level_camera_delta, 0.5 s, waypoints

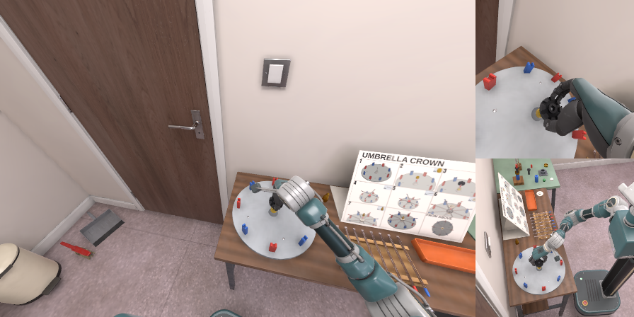R 151 538 351, -1 100 0, 19 0 98, 48, tips 15 15 124, 24 78 126, 6 78 125, -10 43 56, -22 42 51. Base. Camera 638, 0 67 74, 100 0 0

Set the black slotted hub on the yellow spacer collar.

R500523500500500500485t502526494i499486498m500488497r500500500l500500500 B500500500
